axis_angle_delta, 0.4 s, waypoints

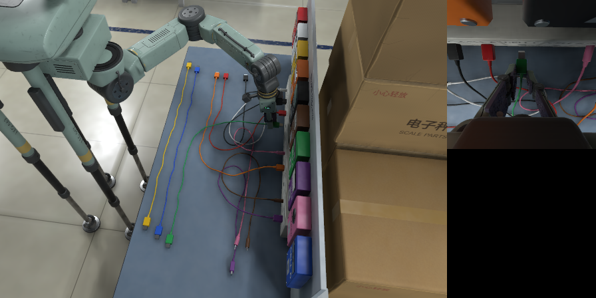R 759 43 65, 17 0 -98, 1 -100 0, 19. Base. Camera 693 -717 975, -8 56 -82, 99 14 0

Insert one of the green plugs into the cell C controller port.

position: 0.9 0.0 0.0; gripper: 0.0
base: 0.0 0.0 0.0
